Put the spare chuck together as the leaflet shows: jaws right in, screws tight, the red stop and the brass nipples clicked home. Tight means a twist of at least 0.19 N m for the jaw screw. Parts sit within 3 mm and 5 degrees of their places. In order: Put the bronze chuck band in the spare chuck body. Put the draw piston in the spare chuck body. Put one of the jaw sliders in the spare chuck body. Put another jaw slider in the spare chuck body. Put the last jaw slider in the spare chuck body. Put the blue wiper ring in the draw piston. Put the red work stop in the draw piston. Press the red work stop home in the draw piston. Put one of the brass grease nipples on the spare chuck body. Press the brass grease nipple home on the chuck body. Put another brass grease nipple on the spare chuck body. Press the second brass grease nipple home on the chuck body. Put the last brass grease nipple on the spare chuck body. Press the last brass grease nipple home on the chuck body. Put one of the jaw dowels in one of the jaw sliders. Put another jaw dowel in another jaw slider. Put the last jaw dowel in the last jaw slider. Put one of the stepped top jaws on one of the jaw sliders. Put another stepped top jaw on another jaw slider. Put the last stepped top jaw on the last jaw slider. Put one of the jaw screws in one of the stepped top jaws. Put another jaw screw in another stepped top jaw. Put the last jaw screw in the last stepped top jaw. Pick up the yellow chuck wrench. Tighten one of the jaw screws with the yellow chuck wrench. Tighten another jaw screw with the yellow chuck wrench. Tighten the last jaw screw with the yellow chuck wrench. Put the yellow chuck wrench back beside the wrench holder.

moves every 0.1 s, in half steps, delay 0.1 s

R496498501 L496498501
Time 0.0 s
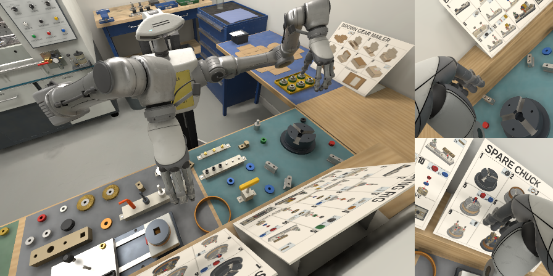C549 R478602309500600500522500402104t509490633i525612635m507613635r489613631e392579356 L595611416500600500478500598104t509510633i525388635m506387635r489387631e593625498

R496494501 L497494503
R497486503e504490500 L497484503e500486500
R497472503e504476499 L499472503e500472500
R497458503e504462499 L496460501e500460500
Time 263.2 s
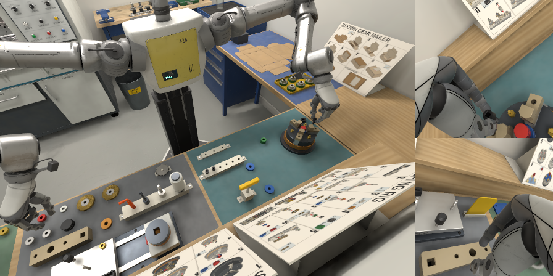C549 R366642299501600500471500404010t516533635i517571636m507547581r489543571e324552385 L605644393500600500468500595004t516465634i517438636m507451568r489454560e601565502

L525528510
L506516504
hold
hold
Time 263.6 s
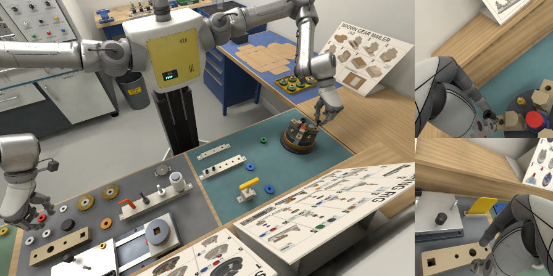C549 R366642299501600500471500404010t516533635i517571636m507547581r489543571e324552385 L612650396500600500465500593004t516465634i517438636m507451568r489454560e601567503

hold
L500502500501500502500
L500506500503500503500
L502508499504500505500
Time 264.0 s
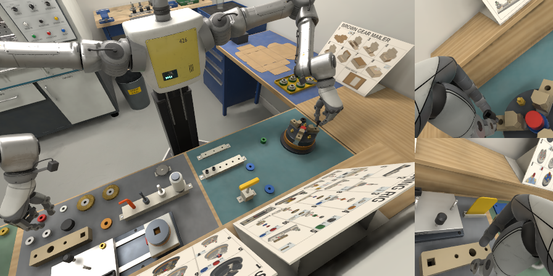C549 R366642299501600500471500404010t516533635i517571636m507547581r489543571e324552385 L612650395500600501464499593004t516465634i517438636m507451568r489454560e601567502

L500508500504500505500
L499506498503500503500
L500504500503500503500
hold
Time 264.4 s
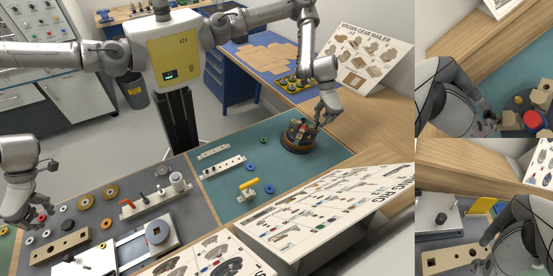C549 R366642299501600500471500404010t516533635i517571636m507547581r489543571e324552385 L612652395497600504465495593004t516465634i517438636m507451568r489454560e602568500

L501500502
hold
hold
L500502500t501489496r500499500
L500506500t501489496e501498491
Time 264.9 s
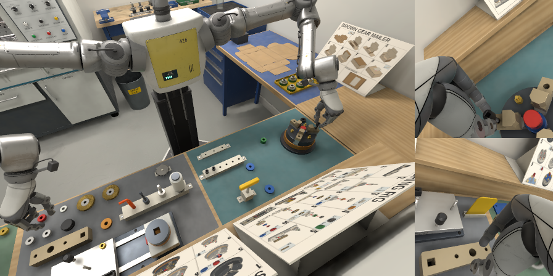C549 R366642299501600500471500404010t516533635i517571636m507547581r489543571e324552385 L612652395496600504465495593004t516465634i517438636m507451568r489454560e602568500

L499508503t501489497
L499508503
hold
hold
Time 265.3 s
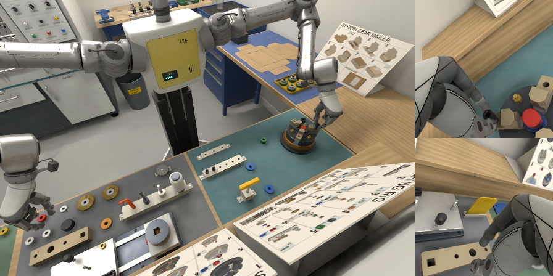C549 R366643299501600500471500404010t516533635i517571636m507547581r489543571e324553385 L612654395496600504465495593004t516465634i517438636m507451568r489453560e602568499

hold
L499504503501500502500
L500510504
L501514504499500503500
L501512502498502501500
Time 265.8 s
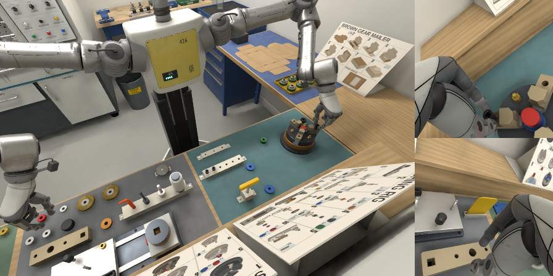C549 R366642299501600500471500404010t516533635i517571636m507547581r489543571e324553385 L612655395495600505465494593004t516465634i517438636m507451568r489453560e602568498

L499506503500512500500
L498502501500526500500
L498502501500534500500
L499502503500534500500
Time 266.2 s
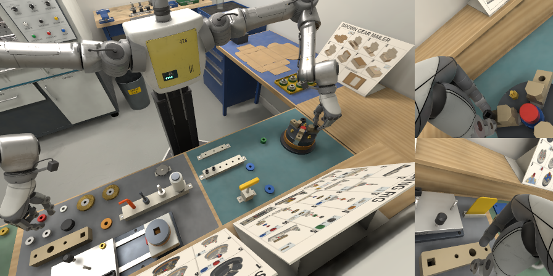C549 R366642299501600500471500404010t516533635i517571636m507547581r489543571e324552385 L612657395495600505473494596004t516465634i517438636m507451568r489453560e602568498

L499502503500534500500
L499502503501534502500
L499502503503534501500
L497502503502534499500t501489497
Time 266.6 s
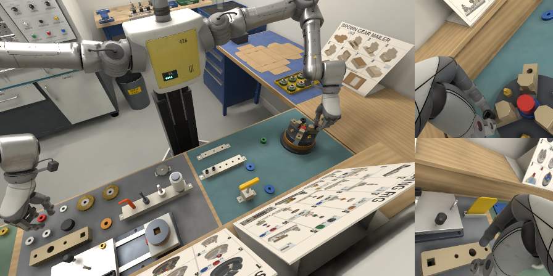C549 R366643299501600500471500404010t516533635i517571636m507547581r489543571e324553385 L612657395496600505497494600004t516465634i517438636m507451568r489453560e602566496

L497502503500534500500t501489497
L497502503501532502500t501489497
L497502503501522502500t501488497
Lt501489497i502511497
